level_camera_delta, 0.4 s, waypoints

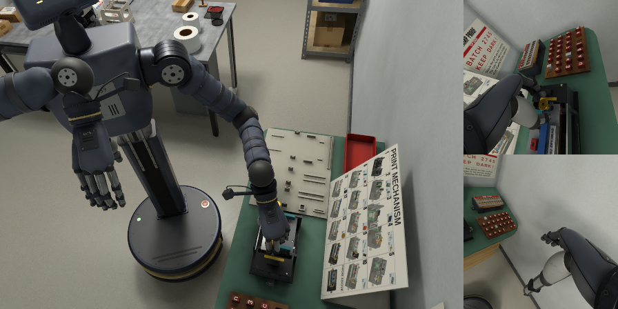R -285 544 373, 0 100 0, 22 0 -98, 96, tips 15 -12 123, 21 106 124, 4 106 125, -13 107 122, -28 104 102. L 41 900 372, 1 100 -5, -26 5 96, 33, tips 15 -23 125, 24 -71 126, 6 -71 126, -10 -40 66, -21 -39 60. Base. Camera 1020, -6 79 62, 100 8 0

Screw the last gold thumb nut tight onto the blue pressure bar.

R500500500t500500500 L501500500500512500474t500491500i500509500m500509500r500500500l500500500 B500500500
